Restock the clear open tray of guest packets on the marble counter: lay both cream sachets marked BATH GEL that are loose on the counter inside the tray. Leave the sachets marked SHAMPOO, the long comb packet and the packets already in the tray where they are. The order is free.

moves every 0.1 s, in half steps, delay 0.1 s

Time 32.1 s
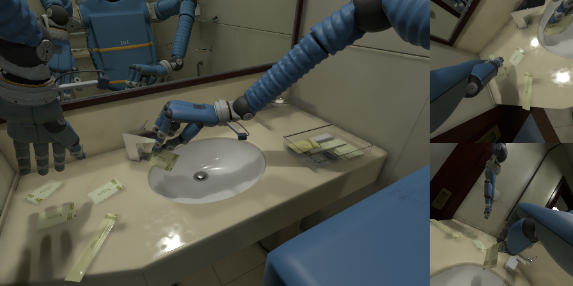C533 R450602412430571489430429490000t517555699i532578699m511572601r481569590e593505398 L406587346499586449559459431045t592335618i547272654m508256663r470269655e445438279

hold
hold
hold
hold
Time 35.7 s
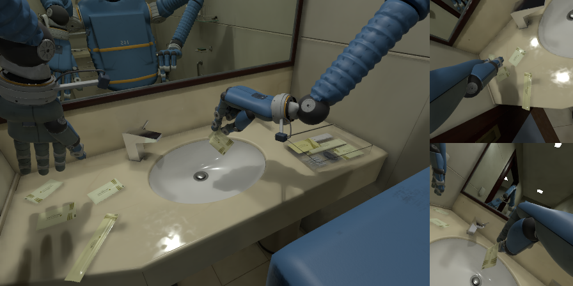C533 R502594428447577536440436548000t520555699i531579699m511572601r481569590e630482395 L406587346499586448559459431045t592335618i547272654m508256663r470269655e444439279

R608480537498552491500e496460482
R608480537498552491500e492464483
R607480538498552491500e490468485
R608482540498552491500e493476488
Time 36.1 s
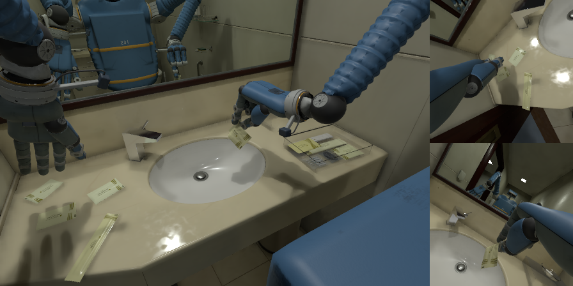C533 R519592434461579547453439564000t519555699i531579699m511572601r481569590e632476393 L406587346499586448559459431045t592335618i547272654m508256663r470269655e444439280

R608486540498552494500e494484492
R611492540498554494500e493494498
R612494542498554497500
R612496542498554497500
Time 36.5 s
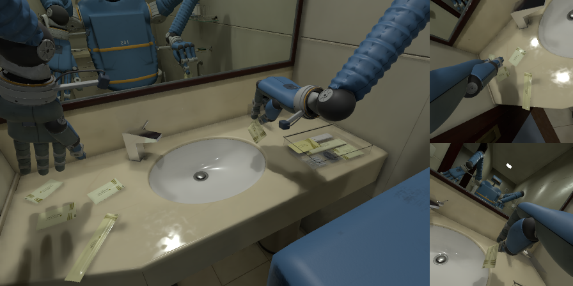C533 R537590440476581553470442576000t519555699i531579699m511572601r481569590e634473391 L406587346499586448559459431045t592335618i547272654m508256663r470269655e444439280

R612496542499554498500
R610496543499554498500
R612496544500554497500e499514506
R612496544500552497500e502516506
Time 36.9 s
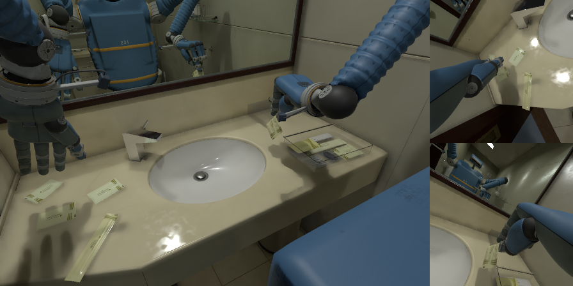C533 R555591446492583555492444583000t518555699i531579699m511572601r481569590e636473391 L406587346499586448559459431045t592335618i547272654m508256663r470269655e445439280

R612496544500552497500e506520508
R613496546499554498500
R613496546499554498500
R611494547499554498500
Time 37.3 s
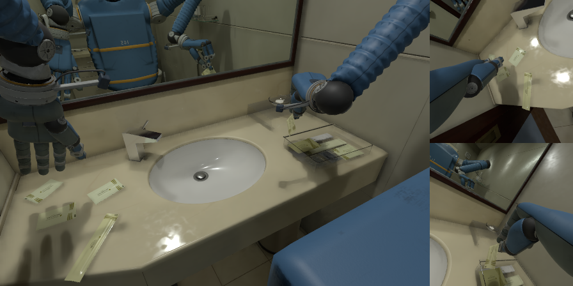C533 R573591452507584554514446583000t518555699i531579699m511572601r481569590e639474391 L406587346499586449559459431045t592335618i547272654m508256663r470269655e445439279

R611494547499554498500
R611496547500554497500e503524510
R606500547500552497500e498530514
R600508546500552497500e494538518
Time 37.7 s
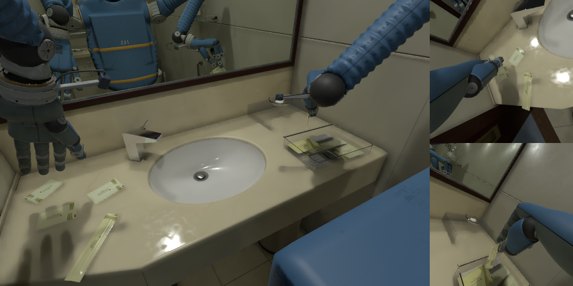C533 R592592458521585548537448577000t518555699i531578699m511572601r481569590e642476391 L406587346499586449559459431045t592335618i547272654m508256663r470269655e445439280

R583514541502546499500
R567516534502540499500
R547514527503530498500
R530508519503522498500
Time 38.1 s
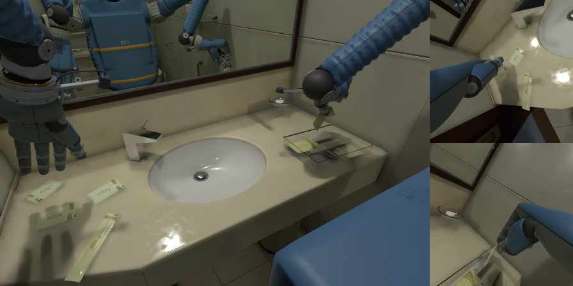C533 R606595464533586539555449566000t517555699i531578699m511572601r481569590e644481393 L406587346499586449560459431045t592335618i547272654m508256663r470269655e445439280

R516502513
R507498505
hold
hold
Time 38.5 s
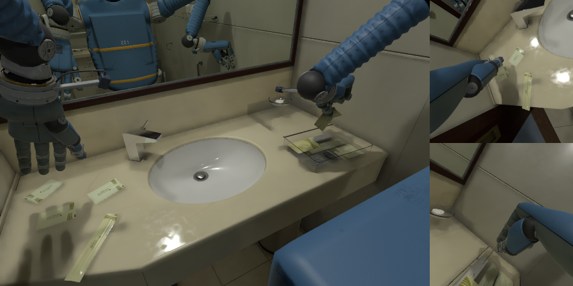C533 R611597466537585536561448560000t517555699i531578699m511572601r481569590e642483394 L406587346499586448559459431045t592335618i547272654m508256663r470269655e445439279

hold
hold
hold
hold
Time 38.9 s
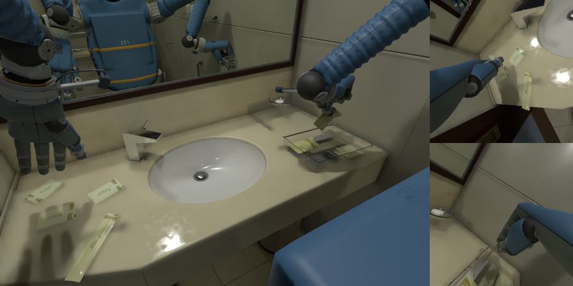C533 R611597466537585537560448560000t517555699i531578699m511572601r481569590e641483394 L406587346499586448560459431045t592335618i547272654m508256663r470269655e445439279

R496494498
hold
hold
hold
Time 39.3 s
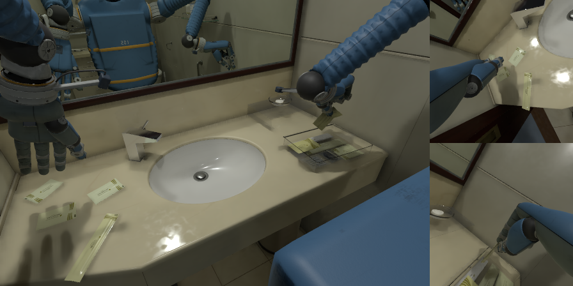C533 R611597466537585537560448560000t517555699i531578699m511572601r481569590e641483395 L406587346499586448560459431045t592335618i547272654m508256663r470269655e445439279

hold
hold
hold
hold
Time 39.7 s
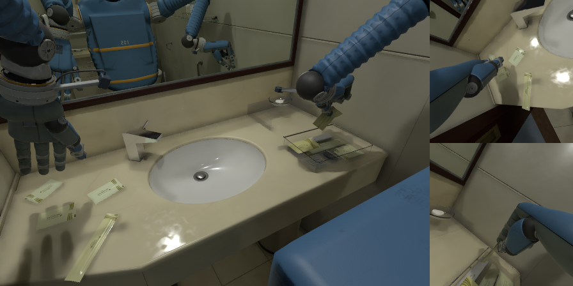C533 R610597466537585537560447560000t517555699i531578699m511572601r481569590e641483395 L406587346499586448560459431045t592335618i547272654m508256663r470269655e445439279

hold
hold
hold
hold
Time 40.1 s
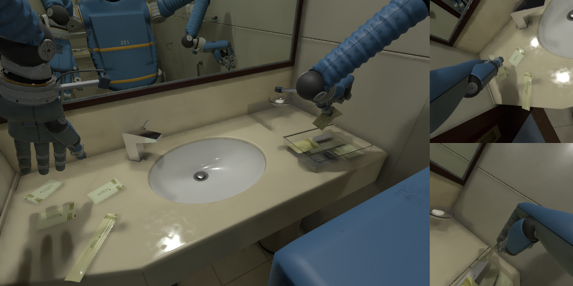C533 R610597466537585537560447560000t517555699i531578699m511572601r481569590e641483395 L406587346499586448560459431045t592335618i547272654m508256663r470269655e445439279

hold
hold
R505506493
R510516490
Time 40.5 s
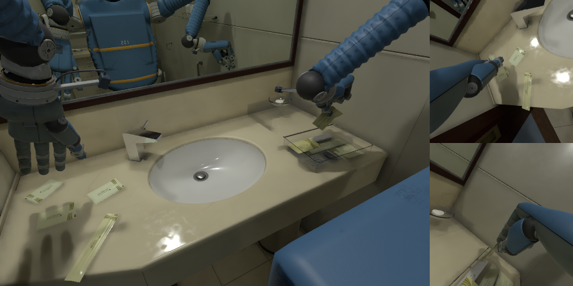C533 R610597466537585537560447560000t517555699i531578699m511572601r481569590e641483395 L406587346499586448560459431045t592335618i547272654m508256663r470269655e445439279

R519530480
R526538472
R533542461
R535542454
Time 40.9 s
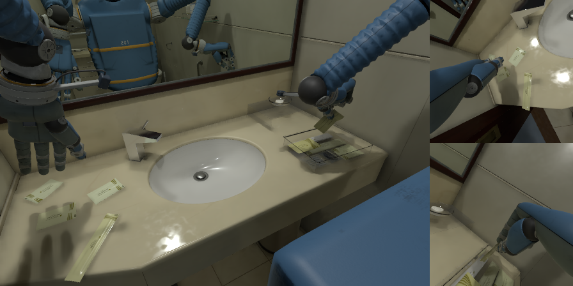C533 R612600465537585537560447560000t517555699i531578699m511572601r481569590e642485395 L406587346499586448559459431045t592335618i547272654m508256663r470269655e445439279

R534542450498502501500
R533540451e512534509
R531542452497502502500
R531546452495500504500
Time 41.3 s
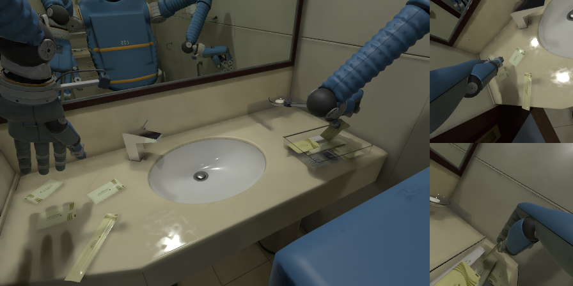C533 R618607458537585537561448560000t517555699i531578699m511572601r481569590e644488396 L406587346499586448560459431045t592335618i547272654m508256663r470269655e445439279

R529550456495500504500
R526550459494500505500
R523548464494502505500
R518544471
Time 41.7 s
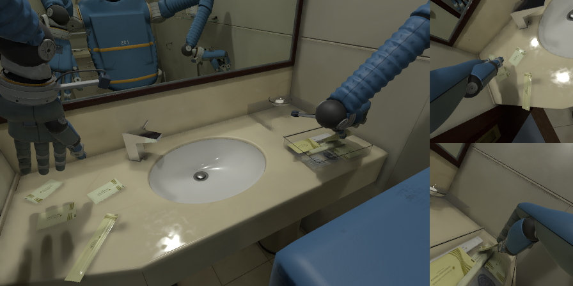C533 R622615451535587536562450561000t517555699i531578699m511572601r481569590e648493396 L406587346499586448560459431045t592335618i547272654m508256663r470269655e444439280

R513536477494502502500
R508526484
R503516488
R501506492498500501500
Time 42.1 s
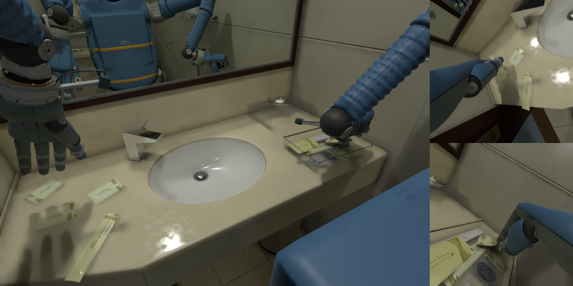C533 R624622447534588533563453562000t517555699i531578699m511572601r481569590e649496397 L406587346499586448560459431045t592335618i547272654m508256663r470269655e444439280

hold
hold
R500496497
hold
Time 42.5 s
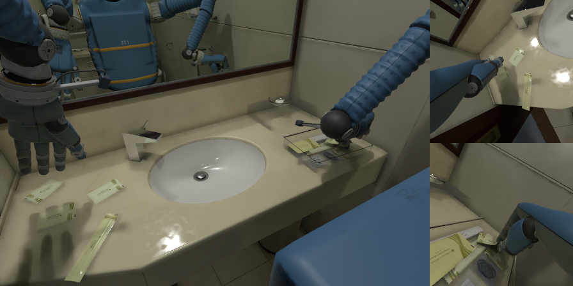C533 R625623447533588533563453562000t517555699i531578699m511572601r481569590e649497397 L406587346499586448559459431045t592335618i547272654m508256663r470269655e445439280

hold
hold
hold
hold
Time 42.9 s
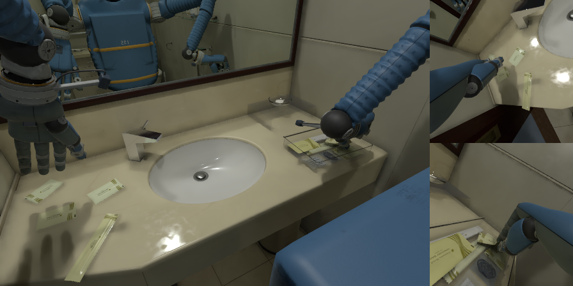C533 R625624447533589532563453562000t517555699i531578699m511572601r481569590e649497397 L406587346499586448560459431045t592335618i547272654m508256663r470269655e445439280

hold
hold
hold
hold
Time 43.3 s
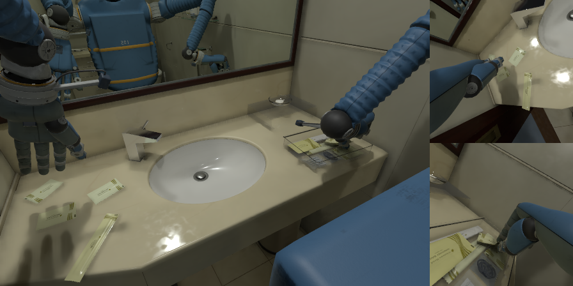C533 R625624447533589532563453562000t517556699i531578699m511572601r481569590e649497397 L406587346499586448560459431045t592335618i547272654m508256663r470269655e445439280

hold
hold
hold
hold
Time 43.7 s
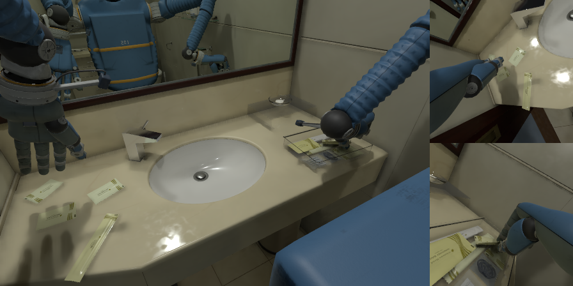C533 R625624447533589532563454562000t517556699i531578699m511572601r481569590e649497397 L406587346499586448560459431045t592335618i547272654m508256663r470269655e445439280

hold
hold
hold
hold
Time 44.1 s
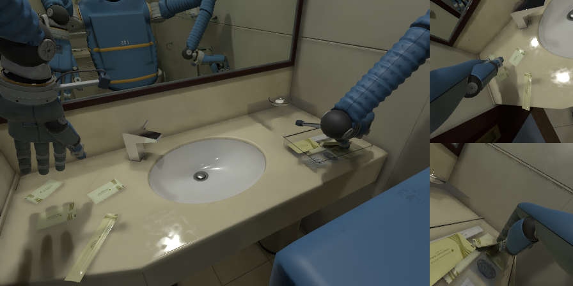C533 R625624447533589532563454562000t517556699i531578699m511572601r481569590e649497397 L406587346499586448560459431045t592335618i547272654m508256663r470269655e445439280

hold
hold
hold
hold
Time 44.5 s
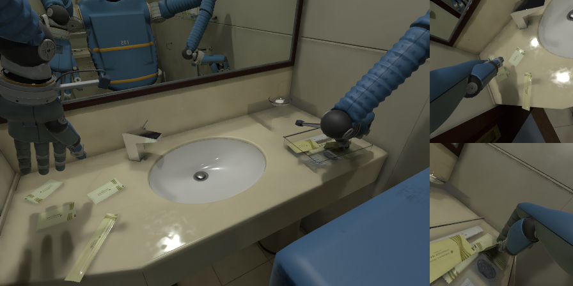C533 R625624447533589532563454562000t518555699i532578699m511572601r481569590e649497397 L406587346499586448560459431045t592335618i547272654m508256663r470269655e445439280

hold
hold
hold
hold
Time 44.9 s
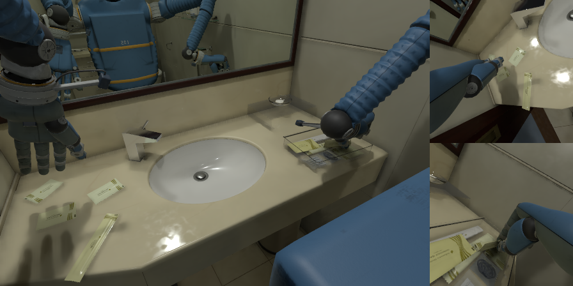C533 R625624447533589532563454562000t520556699i531579699m511572601r481569590e649497397 L406587346499586448560459431045t592335618i547272654m508256663r470269655e445439280

hold
hold
hold
hold
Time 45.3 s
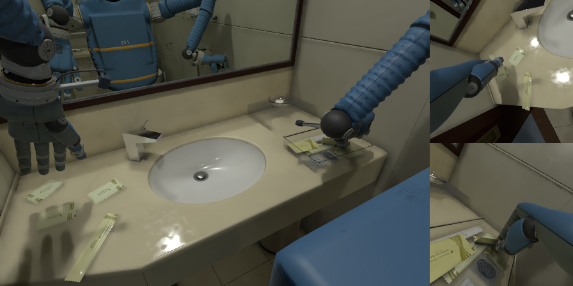C533 R625624447533589532563454562000t530554700i531580699m511572601r481569590e649497397 L406587346499586448560459431045t592335618i547272654m508256663r470269655e445439280

hold
hold
hold
hold
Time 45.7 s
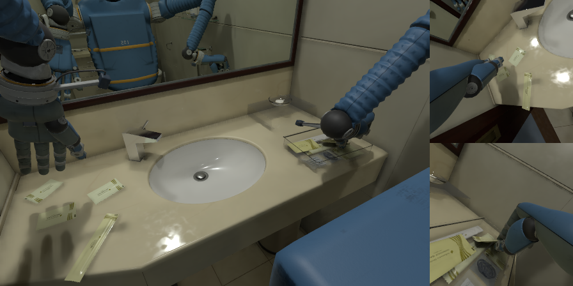C533 R625624447533589532563453562000t530554700i531580699m511572601r481569590e649497397 L406587346499586448560459431045t592335618i547272654m508256663r470269655e445439280

Rt499527492
hold
hold
hold
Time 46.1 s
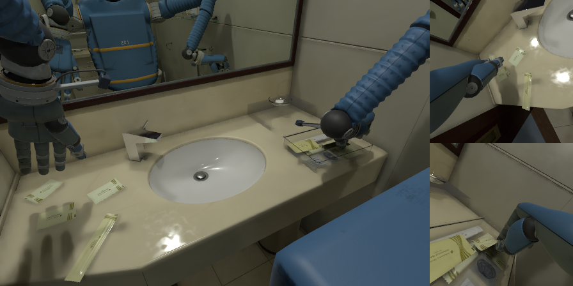C533 R625624447533589532563453562000t530555700i531581700m511572601r481569590e649497397 L406587346499586448560459431045t592335618i547272654m508256663r470269655e445439280

hold
hold
hold
hold
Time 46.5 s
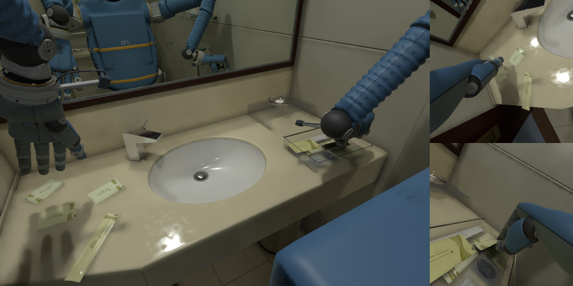C533 R625624447533589532563454562000t529555700i531581700m511572601r481569590e649497397 L406587346499586448560459431045t592335618i547272654m508256663r470269655e445439280

hold
hold
hold
hold
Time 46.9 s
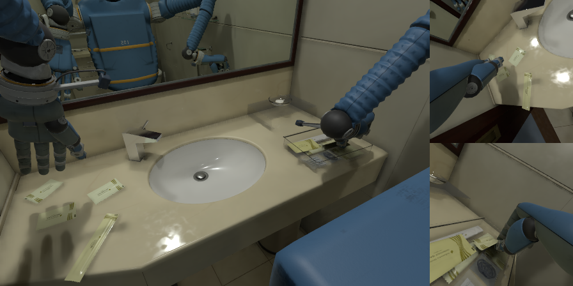C533 R625624447533589532563454562000t528555700i531582700m511572601r481569590e649497397 L406587346499586448560459431045t592335618i547272654m508256663r470269655e445439280

hold
hold
hold
hold
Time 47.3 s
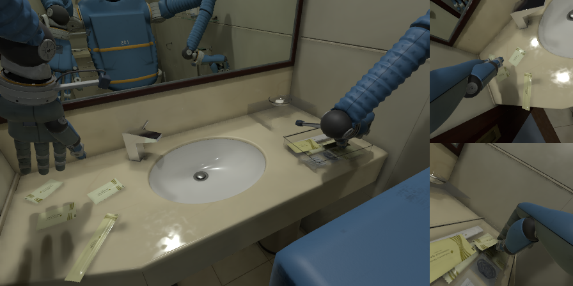C533 R625624447533589532563454562000t527556700i531582700m511572601r481569590e649497397 L406587346499586448560459431045t592335618i547272654m508256663r470269655e445439280

hold
hold
hold
hold
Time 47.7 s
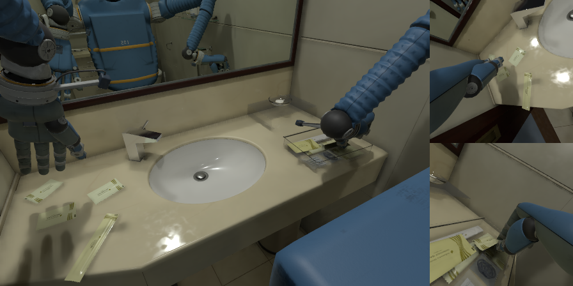C533 R625624447533589532563454562000t527556700i531582700m511572601r481569590e649497397 L406587346499586448560459431045t592335618i547272654m508256663r470269655e445439280

hold
hold
hold
hold
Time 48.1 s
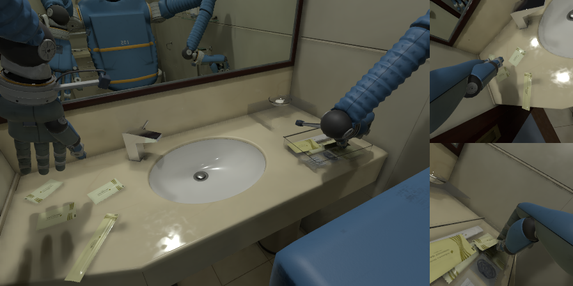C533 R625624447533589532563454562000t526556700i531582700m511572601r481569590e649497397 L406587346499586448560459431045t592335618i547272654m508256663r470269655e445439280

hold
hold
hold
hold
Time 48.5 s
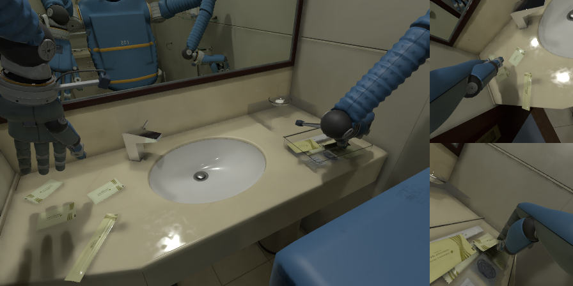C533 R625624447533589532563454562000t525556700i531582700m511572601r481569590e649497397 L406587346499586448560459431045t592335618i547272654m508256663r470269655e445439280

hold
hold
hold
hold
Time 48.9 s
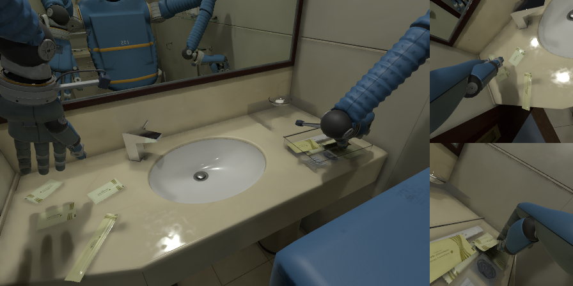C533 R625624447533589532563454562000t524556700i531582700m511572601r481569590e649497397 L406587346499586448560459431045t592335618i547272654m508256663r470269655e445439280

hold
hold
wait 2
Rt504524493
hold
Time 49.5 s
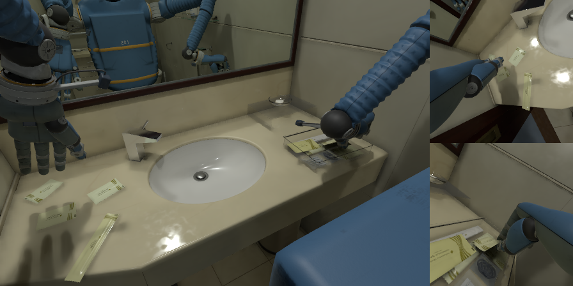C533 R625624447533589532563454562000t524557700i531582700m511572601r481569590e649497397 L406587346499586448560459431045t592335618i547272654m508256663r470269655e445439280

hold
hold
hold
hold
